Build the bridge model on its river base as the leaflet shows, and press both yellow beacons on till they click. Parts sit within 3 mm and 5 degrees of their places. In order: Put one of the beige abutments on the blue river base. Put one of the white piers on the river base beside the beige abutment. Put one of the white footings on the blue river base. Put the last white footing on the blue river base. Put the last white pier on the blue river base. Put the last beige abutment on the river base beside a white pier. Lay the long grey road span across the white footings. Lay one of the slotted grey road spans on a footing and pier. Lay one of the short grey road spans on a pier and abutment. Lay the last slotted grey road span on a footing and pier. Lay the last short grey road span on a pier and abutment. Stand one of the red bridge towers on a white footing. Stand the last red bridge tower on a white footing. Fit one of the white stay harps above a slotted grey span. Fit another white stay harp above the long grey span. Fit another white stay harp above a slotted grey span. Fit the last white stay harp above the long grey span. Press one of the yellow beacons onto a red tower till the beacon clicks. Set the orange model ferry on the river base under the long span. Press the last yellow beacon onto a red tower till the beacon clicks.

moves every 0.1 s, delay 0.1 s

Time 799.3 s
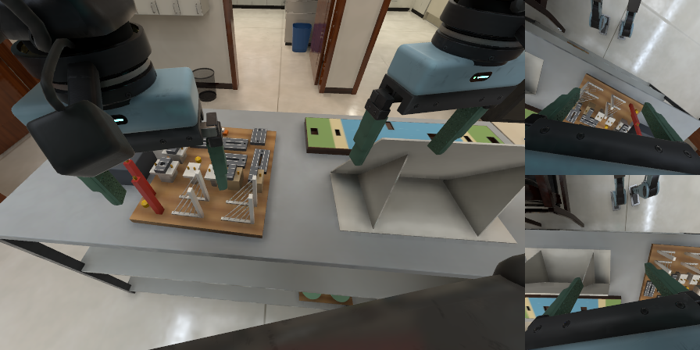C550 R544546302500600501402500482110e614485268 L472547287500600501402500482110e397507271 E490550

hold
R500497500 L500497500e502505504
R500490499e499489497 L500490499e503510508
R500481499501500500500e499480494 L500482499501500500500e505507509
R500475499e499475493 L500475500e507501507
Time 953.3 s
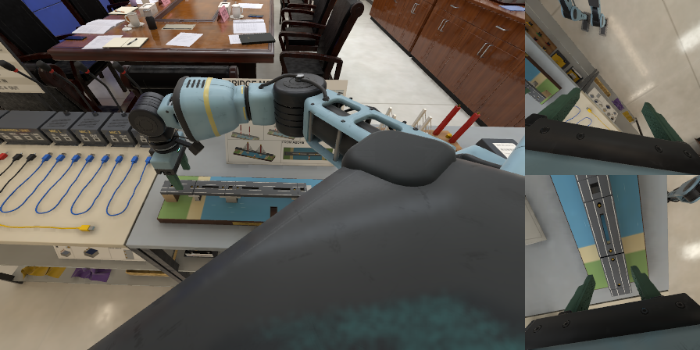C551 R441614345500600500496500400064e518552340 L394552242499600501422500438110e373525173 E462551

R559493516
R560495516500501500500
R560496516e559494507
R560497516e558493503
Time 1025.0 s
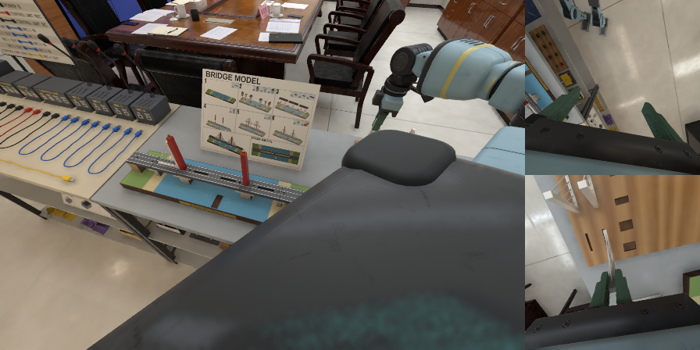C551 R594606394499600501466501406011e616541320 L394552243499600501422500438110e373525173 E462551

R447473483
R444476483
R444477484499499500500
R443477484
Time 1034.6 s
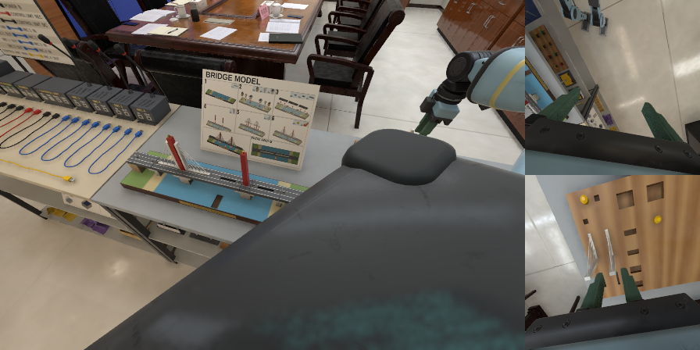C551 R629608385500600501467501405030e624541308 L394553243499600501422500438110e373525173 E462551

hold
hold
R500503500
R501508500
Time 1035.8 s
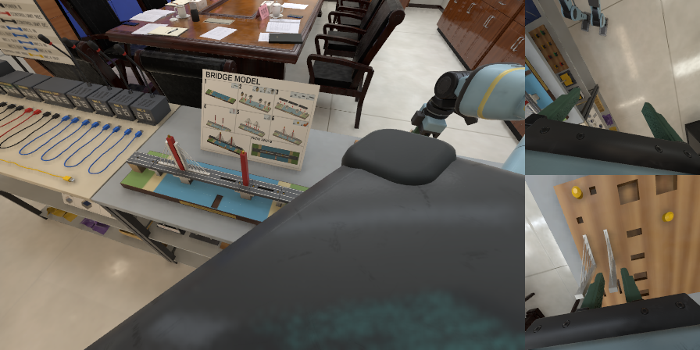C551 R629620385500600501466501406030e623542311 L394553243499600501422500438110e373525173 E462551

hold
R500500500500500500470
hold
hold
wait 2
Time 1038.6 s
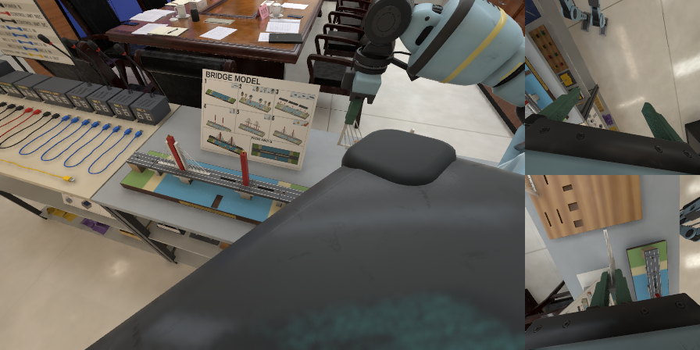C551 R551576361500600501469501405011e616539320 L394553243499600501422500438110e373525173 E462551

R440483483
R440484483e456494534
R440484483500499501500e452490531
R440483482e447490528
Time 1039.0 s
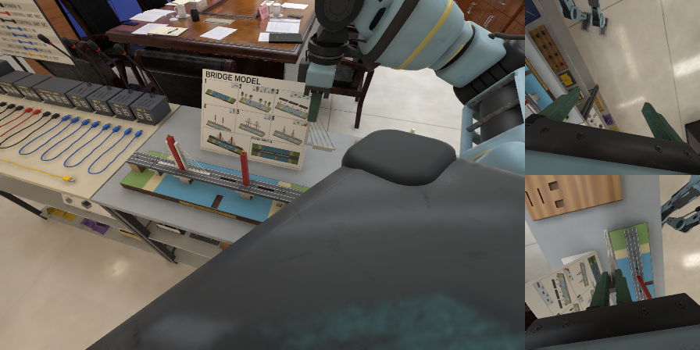C551 R525568353500600501470501405011e598538335 L394552243499600501422500438110e373525173 E462551

R440486482499499500500e445489524
R441495483e447485518
R446510484500499500500e452492513
R465532489e473507507
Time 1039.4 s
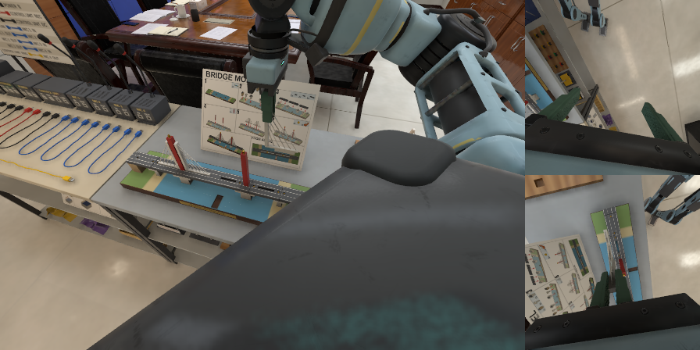C551 R499564345501600500471500404011e575532345 L394552242499600500422500438110e373525173 E462551

R486553495
R498559499
R502554501
R501540501
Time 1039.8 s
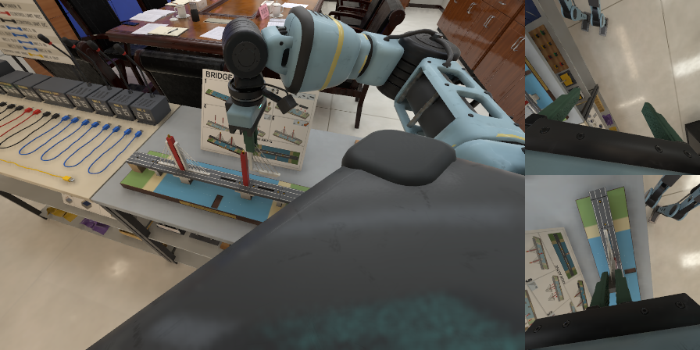C551 R491586343501600500472500404011e567539348 L394552243499600501422500438110e373525173 E462551

R500528499
R500519499
R501513500
R501507500
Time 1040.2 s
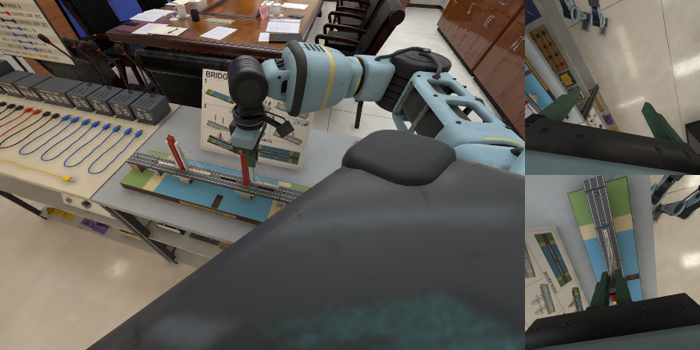C551 R492598343500600500472501404011e568545347 L394552243499600501422500438110e373525173 E462551

hold
R500500500
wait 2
R498500501
R497501502500500501500
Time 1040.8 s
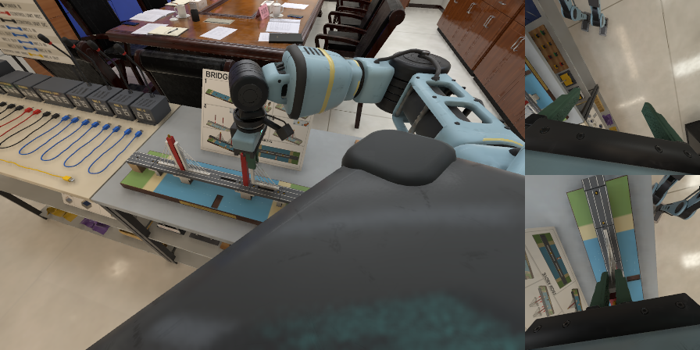C551 R492599343500600501472501404011e568546347 L394552243499600501422500438110e373525173 E462551

R496501502
R497501501e497497501
R498502501
R499504500
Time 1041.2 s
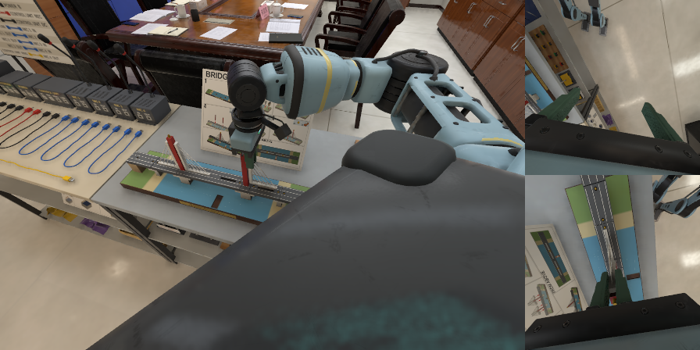C551 R490599344499600500472500404011e567545347 L394552243499600501422500438110e373525173 E462551

R500504500
R500504500
R500504500
R500505500
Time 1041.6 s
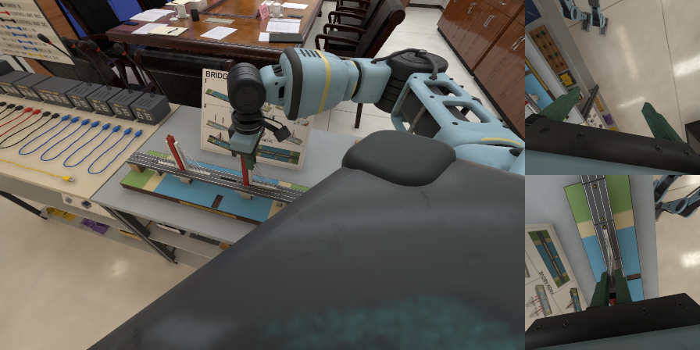C551 R490601344499600501472500404011e567546347 L394552242499600501422500438110e373525173 E462551

R500505500
R500504500
hold
hold
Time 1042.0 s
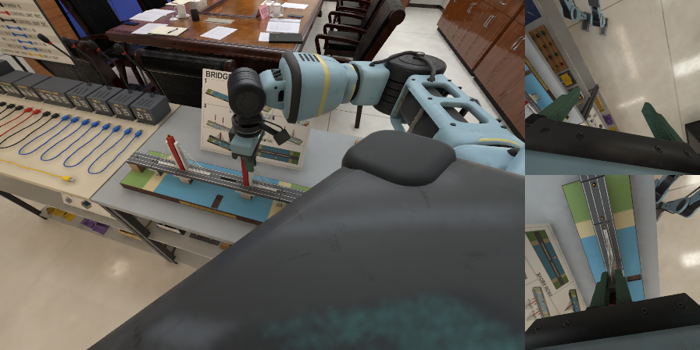C551 R490603344499600500472500404011e567546347 L394552242499600501422500438110e373525173 E462551

hold
R500500500500500500519
hold
hold
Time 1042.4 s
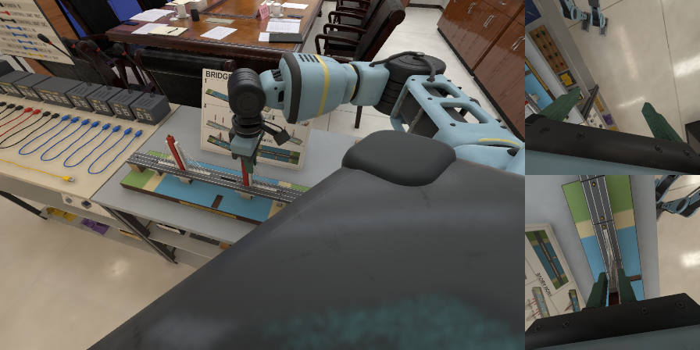C551 R490603344499600500472500404027e567547347 L394552242499600501422500438110e373525173 E462551

hold
R500497500
R500493500
R500486500
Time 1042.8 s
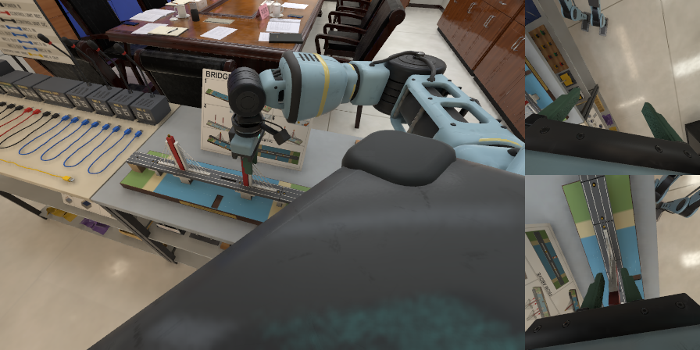C551 R490602344499600500472500404030e567546347 L394552242499600501422500438110e373525173 E462551

R500481500
R501472501
R503462502
R514461505
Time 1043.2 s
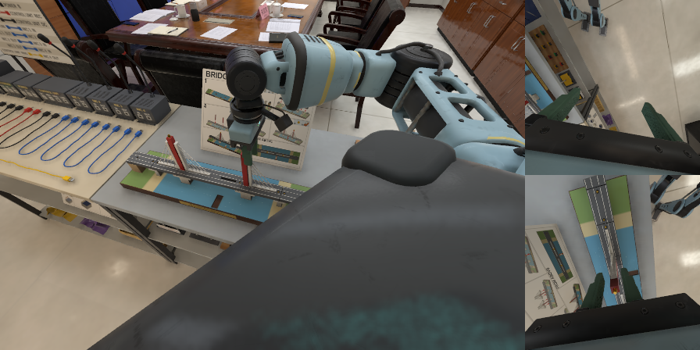C551 R491591344499600501472500404030e567543348 L394552242499600501422500438110e373525173 E462551

R531468511e529485493
R547480517
R556494520500501500500
R560504521
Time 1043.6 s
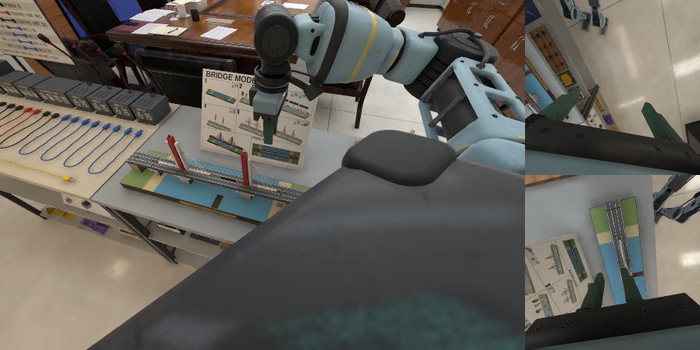C551 R506579350499600501472500404030e579538345 L394552243499600501422500438110e373525173 E462551

R560506521
R559506521
R559507522
R560508522500501499500
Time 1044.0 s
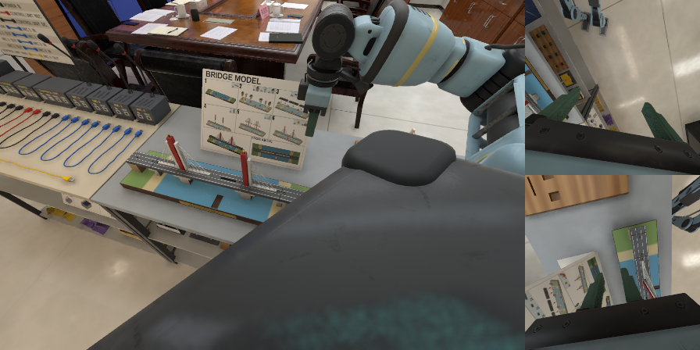C551 R533582359499600501471500404030e602539333 L394552243499600501422500438110e373525173 E462551

R560508522
R559509521500501500500
R559510521
R559510522
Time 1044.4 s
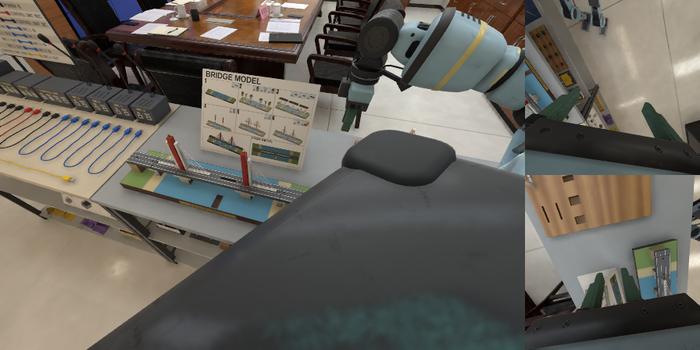C551 R559586369499600501470500405030e616539320 L394552243499600501422500438110e373525173 E462551

R559511522e514502482
R559512522501501500500e511503484
R559512521e507502490
R560513521500501499500
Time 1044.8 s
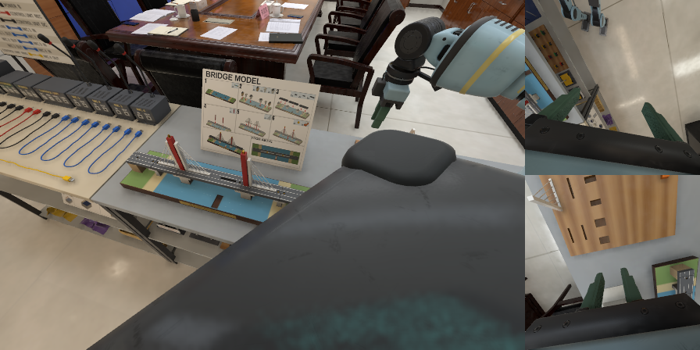C551 R586591379499600501469501405030e622540312 L394552243499600501422500438110e373525173 E462551

R558513522
R558514522
R558514522501501499500
R553515520
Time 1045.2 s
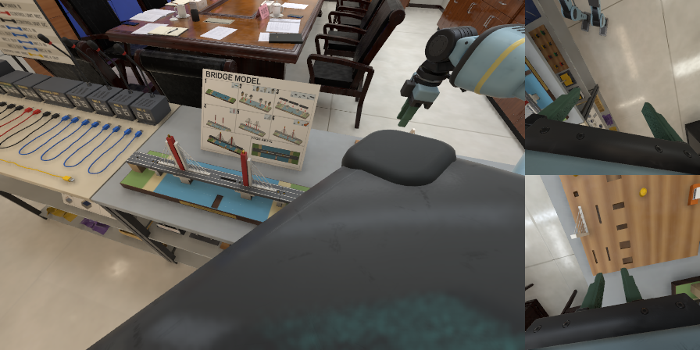C551 R612597388499600501468500405030e623540311 L394552243499600501422500438110e373525173 E462551

R545516518
R534516514
R521514510
R512511506
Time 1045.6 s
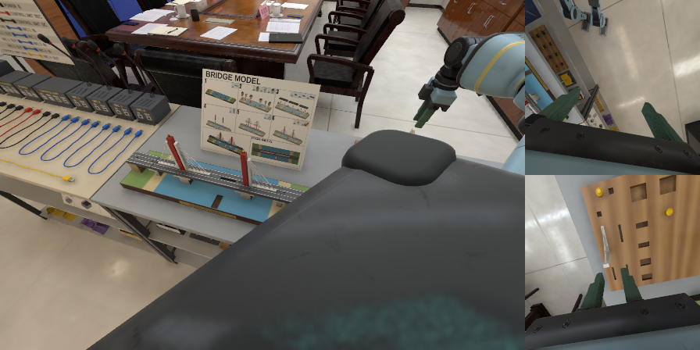C551 R630604395500600501467501405030e618541318 L394552243499600501422500438110e373525173 E462551

R507509504
R504506502
hold
hold
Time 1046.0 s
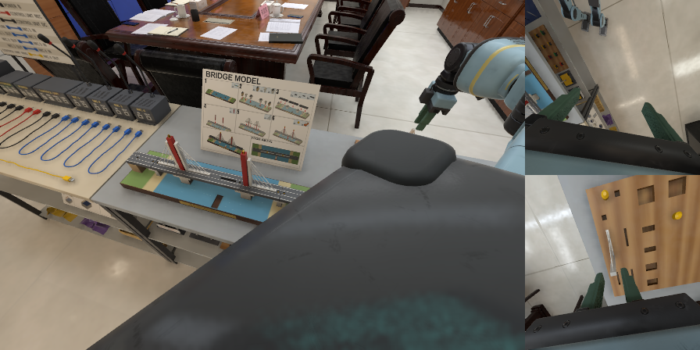C551 R633607396500600501468501405030e615542321 L394552243499600501422500438110e373525173 E462551

hold
R500500500
R500502500500501501500
R500505499
R500512499
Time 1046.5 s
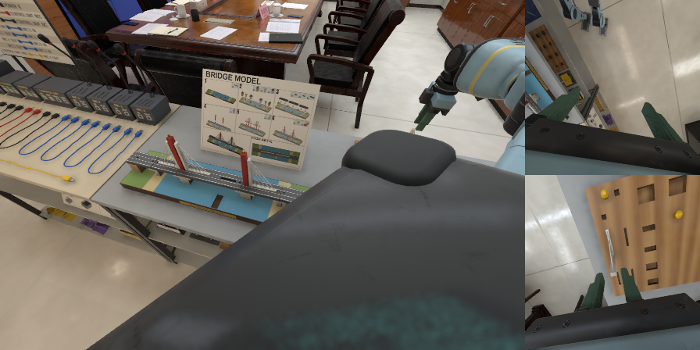C551 R633608396499600502467501406030e615542322 L394552243499600501422500438110e373525173 E462551

R500520500
R500522500
R500519500
R500514500
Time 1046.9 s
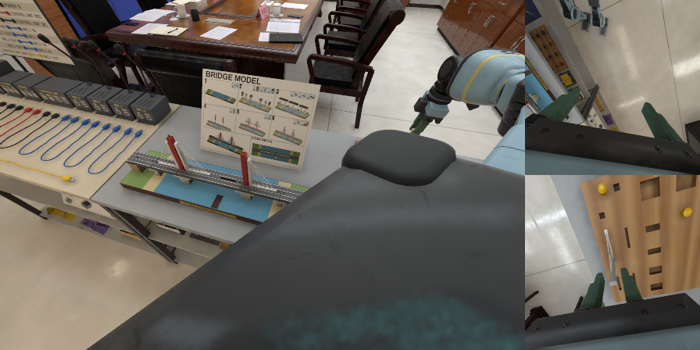C551 R633616396499600501467501406030e613543323 L394552243499600501422500438110e373525173 E462551

R500508500
R500504500
hold
hold
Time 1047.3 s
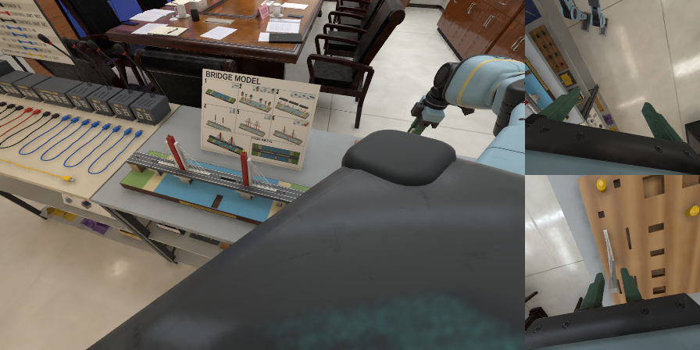C551 R633619396499600502467501406030e612545324 L394552243499600501422500438110e373525173 E462551

R500500500
hold
R500500500500501500470
hold
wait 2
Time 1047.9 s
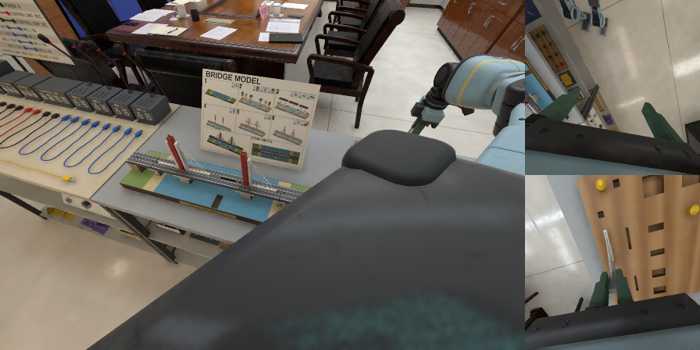C551 R633619396499600502466501406012e612545324 L394552243499600501422500438110e373525173 E462551

hold
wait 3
R500495500500499500500
R499490500
R499484499500499500500
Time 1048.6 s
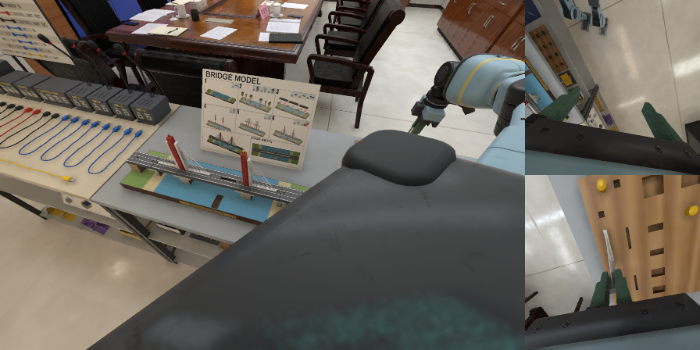C551 R633618396499600501467501406011e612544324 L394552243499600501422500438110e373525173 E462551

R496479498500498500500
R489473495500494501500
R479469492500489501500
R467471487500481500500e518496480
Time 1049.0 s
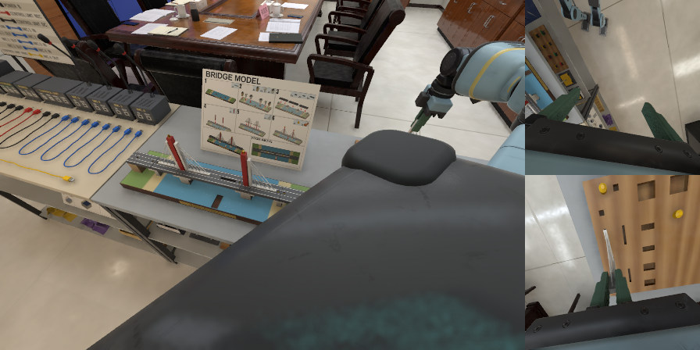C551 R630607395499600502473501404011e616542320 L394552243499600501422500438110e373525173 E462551

R457476482500475500500
R449479480499471501500
R445480478499468501500
R442481478499467501500
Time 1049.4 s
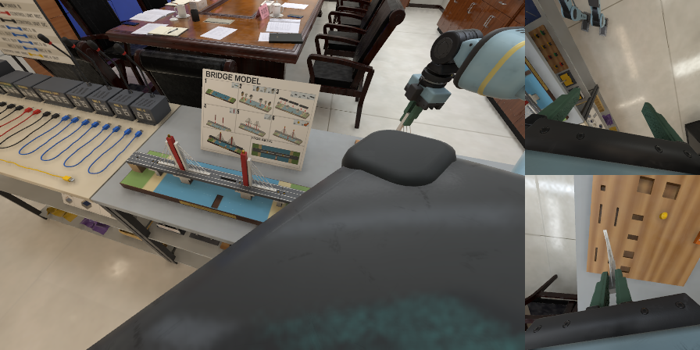C551 R610596387499600502512502401011e623540311 L394552243499600501422500438110e373525173 E462551

R442481478499466501500
R442481479499466501500
R442481480499466501500e494503510
R442482480499466501500
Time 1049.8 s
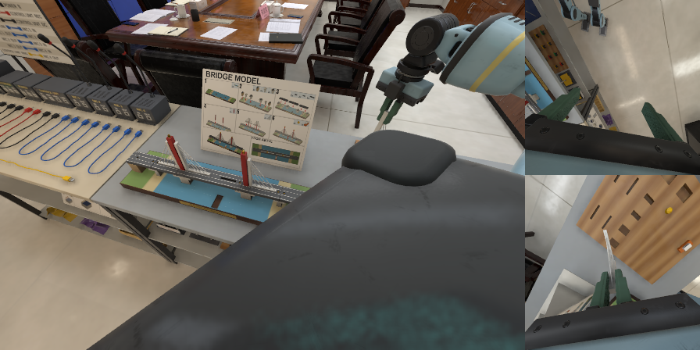C551 R585588377498600501559502420011e624539310 L394552243499600501422500438110e373525173 E462551

R442482481499467501500
R442482481499467501500
R442483482500466501500
R443484483500466501500
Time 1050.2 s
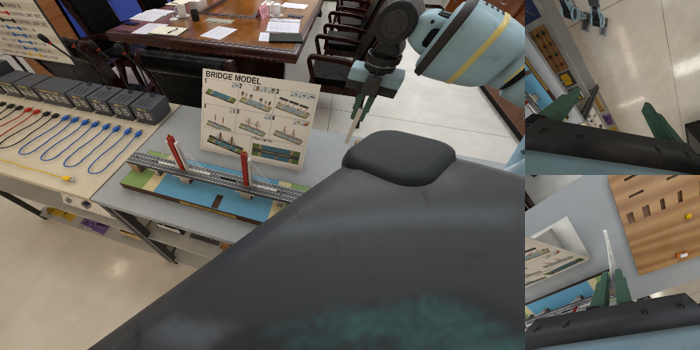C551 R560579368498600500591502459011e618539317 L394552242499600501422500438110e373525173 E462551

R444484483500467500500
R444484484500467500500e468494530
R444484485500467500500
R444485485500467500500
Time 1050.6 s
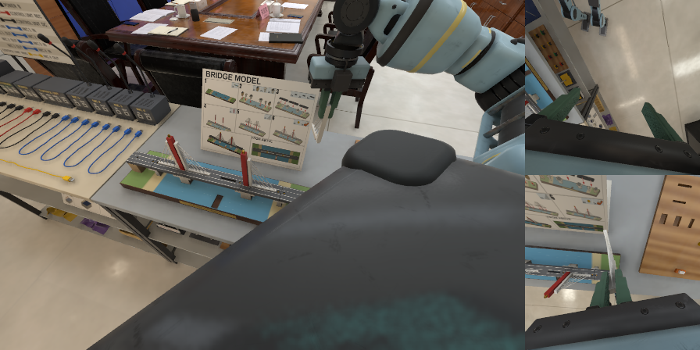C551 R534572361498600500600502509011e605538330 L394552243499600501422500438110e373525173 E462551

R445488485500467500500
R445486486500467501500
R446486487500467501500e451490520
R446487487500467500500e449489517
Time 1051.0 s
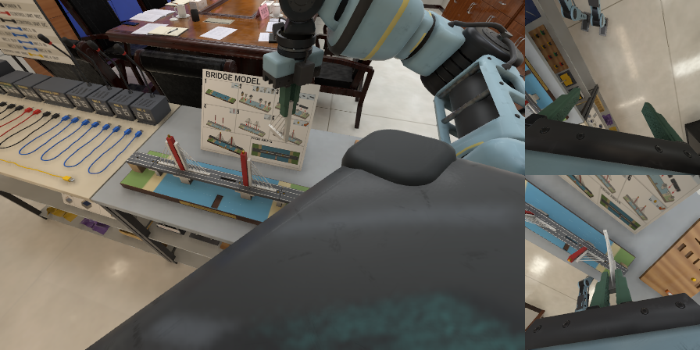C551 R510566355499600499582502557011e585536342 L394552243499600501422500438110e373525173 E462551

R445488488500467500500e447488513
R446497489500467500500e451487508
R449507489501469501500e455491504
R464529492501478501500
